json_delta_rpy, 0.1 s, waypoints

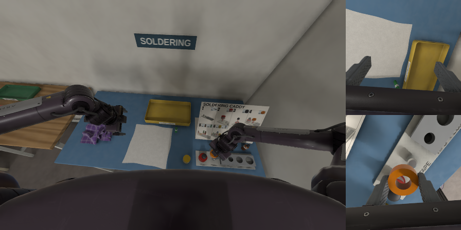R 310 -260 101, 0 0 -100, -83 -56 0, 48. L 418 259 307, 34 0 -94, 94 0 34, 110. Base. Head 0 57. Camera 125 0 841, 54 0 -84, 0 -100 0

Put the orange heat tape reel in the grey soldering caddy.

{"right": {"position": {"x": -13.0, "y": -19.7, "z": -25.4}, "rotation": {"roll": 0.0, "pitch": 0.1, "yaw": 2.1}, "grip": 0.35}, "left": {"position": {"x": 0.0, "y": -0.1, "z": 0.0}}, "base": {"forward": -0.1, "left": 0.2, "turn_left": 0.0}, "head": {"pan": 0.2, "tilt": -0.1}}
